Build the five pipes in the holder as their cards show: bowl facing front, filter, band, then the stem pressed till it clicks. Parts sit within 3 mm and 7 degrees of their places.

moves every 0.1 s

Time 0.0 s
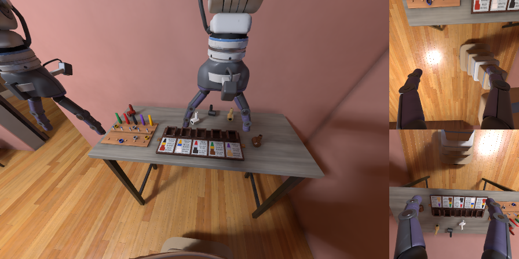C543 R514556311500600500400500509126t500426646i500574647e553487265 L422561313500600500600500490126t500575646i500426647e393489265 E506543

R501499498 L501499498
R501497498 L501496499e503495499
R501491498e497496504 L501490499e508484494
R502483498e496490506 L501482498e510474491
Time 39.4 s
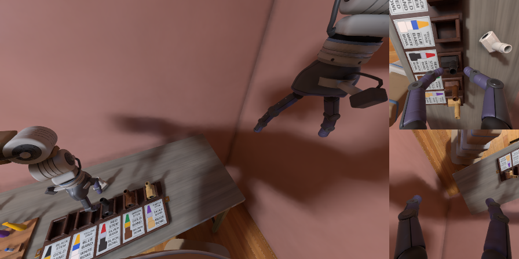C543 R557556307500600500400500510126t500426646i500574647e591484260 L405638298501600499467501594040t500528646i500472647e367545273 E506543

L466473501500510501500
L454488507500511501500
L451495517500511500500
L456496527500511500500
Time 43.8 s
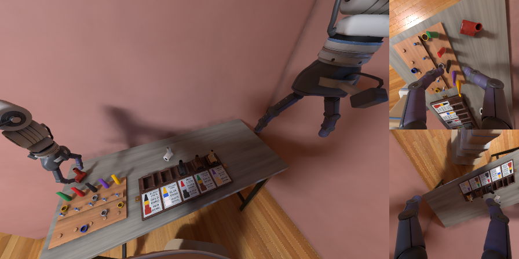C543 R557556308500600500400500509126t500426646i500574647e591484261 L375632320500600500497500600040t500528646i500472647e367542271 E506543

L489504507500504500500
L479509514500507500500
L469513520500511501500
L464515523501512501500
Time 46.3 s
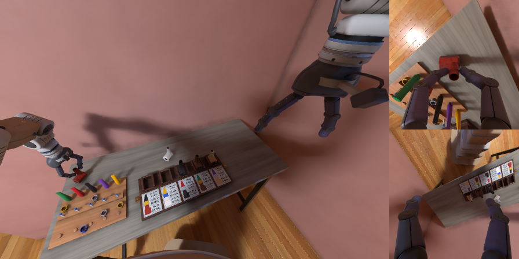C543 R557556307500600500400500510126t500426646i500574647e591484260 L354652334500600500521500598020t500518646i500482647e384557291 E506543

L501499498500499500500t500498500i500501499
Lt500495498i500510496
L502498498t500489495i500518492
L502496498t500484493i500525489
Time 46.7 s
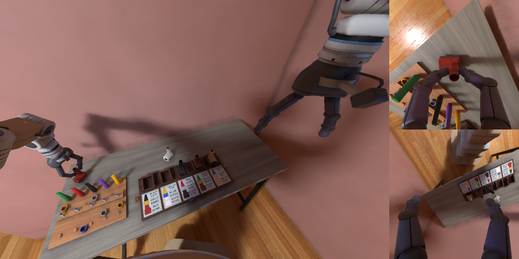C543 R557556307500600500400500510126t500426646i500574647e591484260 L354652334500600500520500598017t500517646i500484646e385558292 E506543

L502494498
L502492497
L503490497500499500500t500489496i500516494
L510483497500498500500t500494498i500510497
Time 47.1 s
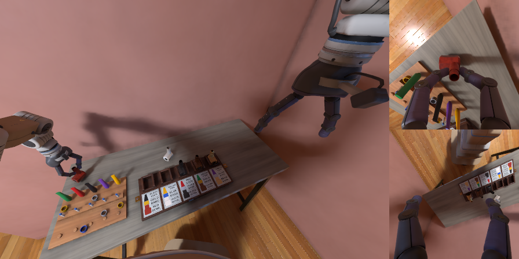C543 R557556307500600500400500510126t500426646i500574647e591484260 L354650334500600500520500598015t500517646i500485646e383556291 E506543

L519476496500496500500
L532473494500494500500t500492497i500512495
L541473494500492500500t500493498i500511496
L546472494500491500500t500491497i500514495
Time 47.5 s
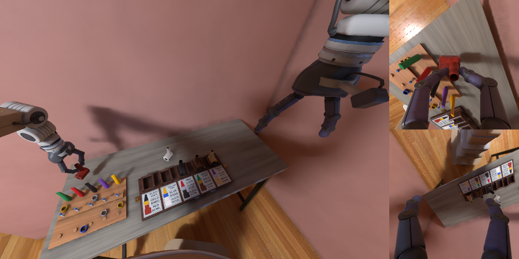C543 R557556307500600500400500510126t500426646i500574647e591484260 L366639333500600500511500599016t500517646i500484647e375547284 E506543

L546473494499491500500t500490496i500516494
L546474495499491499500t500488495i500518492e502484502
L547476495499491499500t500486494i500520491e507480507
L550480494499491499500t500485494i500522490e508483509
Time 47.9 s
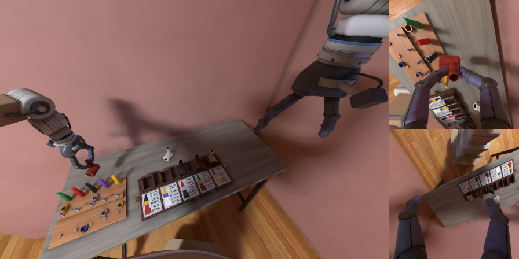C543 R557556307500600500400500510126t500426646i500574647e591484260 L386628331500600501497499600015t500516646i500485646e374539282 E506542

L550486493499491500500t500485493i500523489e512487513
L551493494499491499500e516490517
L553499494499491499500e518495519
L551506494500491499500e523501522
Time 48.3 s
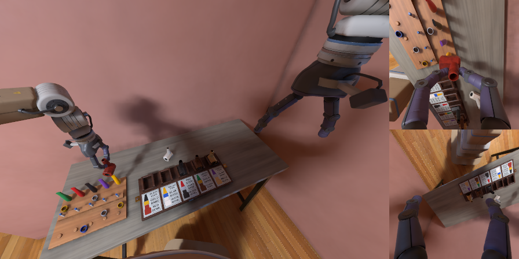C543 R557556307500600500400500509126t500426646i500574647e591484260 L407625329499600500484500599015t500516645i500485646e380535289 E506543

L550512494500491499500t500488495i500520491
L548516494500491499500t500486494i500522490
L547518494500491500500t500485494i500524489
L545518495500491500500t500487495i500521491
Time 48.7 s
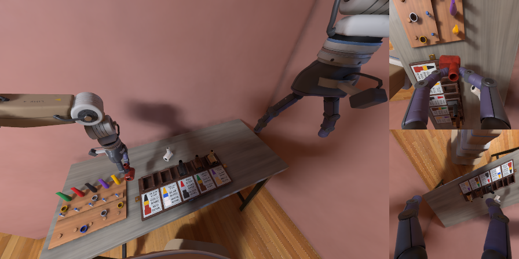C543 R557556307500600500400500510126t500426646i500574647e591484260 L428633328499600500471500596015t500516645i500485646e391539298 E506543

L541517495500492499500t500488496i500519492
L530512496500494499500t500490496i500517493
L517506497500497500500t500491496i500514494
L508502498t500493497i500512495
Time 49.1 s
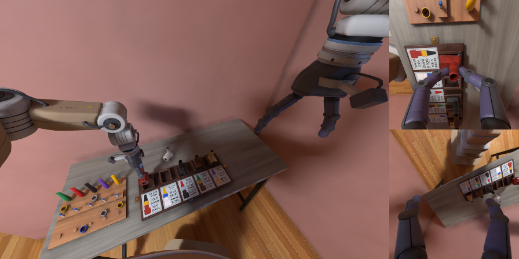C543 R557556307500600500400500510126t500426646i500574647e591484260 L441639326499600500462500593016t500517646i500485646e400544304 E506543

Li500510496
hold
hold
hold
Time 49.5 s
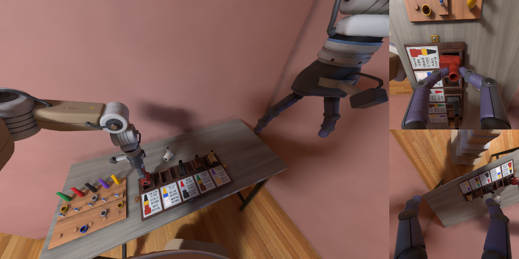C543 R557556307500600500400500510126t500426646i500574647e591484260 L442639326500600500462500593016t500517645i500484647e401544304 E506543

hold
L499498499
hold
L499499499
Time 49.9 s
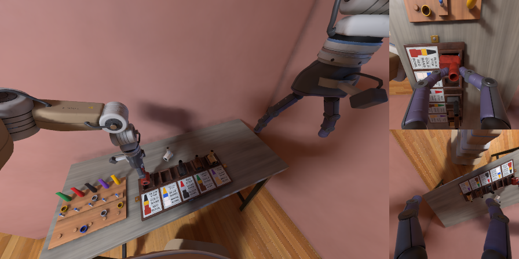C543 R557556307500600500400500510126t500426646i500574647e591484260 L442639326500600500462500593016t500517645i500484647e401544304 E506543

hold
hold
L502501499498496500500
L502504500497493499500
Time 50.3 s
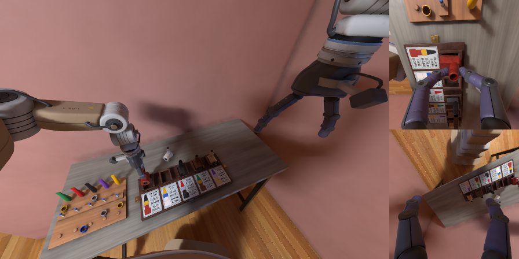C543 R557556307500600500400500510126t500426646i500574647e591484260 L442640327500600498460501592016t500517645i500484647e401545305 E506543

L501507500498495500500
L501508499
L501510499
L500512499
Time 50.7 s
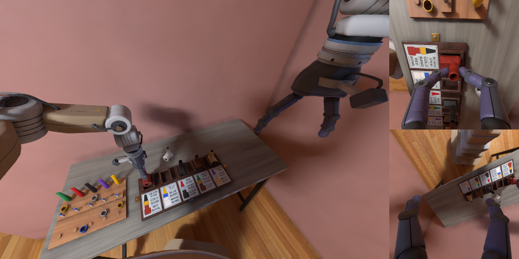C543 R557556307500600500400500510126t500426646i500574647e591484260 L442644327500600496456503590016t500517645i500484647e403548305 E506543

L500511498
L500509499
L500504499
hold
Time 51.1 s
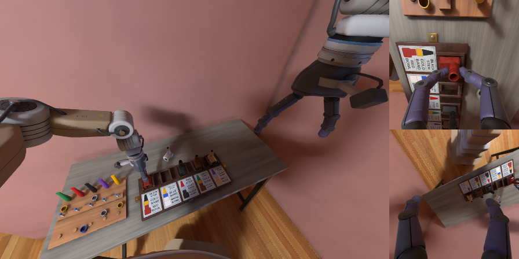C543 R557556307500600500400500510126t500426646i500574647e591484260 L442648327500600496456503590016t500517645i500484647e404550305 E506543

hold
L501499498500499500500t500495498i500508497
Lt500498499i500503499
L500498499500499500500t500501500i500499500
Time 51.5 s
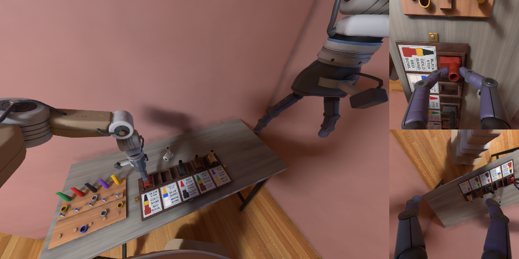C543 R557556307500600500400500510126t500426646i500574647e591484260 L442649327500600496455503589017t500517645i500484647e403550305 E506543

L500498499t500503500i500497500
L500498499501499500500t500503500i500497500
L501496499
L500489498500499500500i500497500
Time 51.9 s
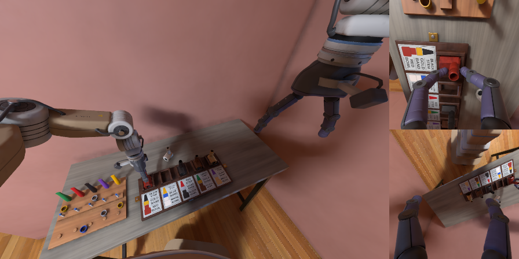C543 R557556307500600500400500510126t500426646i500574647e591484260 L442648327500600497454503589023t500521646i500481647e403550305 E506543

L499482498500498500500
L493472495500495500500t500501500e490483497
L484467490500492500500e481478491
L470480484500490500500
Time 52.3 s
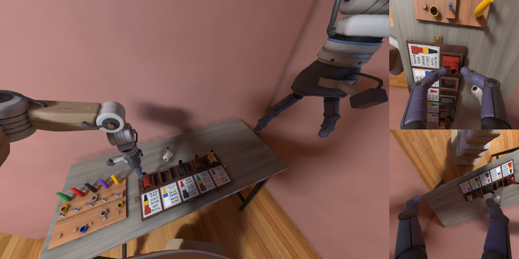C543 R557556307500600500400500510126t500426646i500574647e591484260 L438638325500600497448502585026t500521646i500479647e397543302 E506543

L459498479500489500500
L453507476500489501500
L453508475500489501500
L454508475500489501500
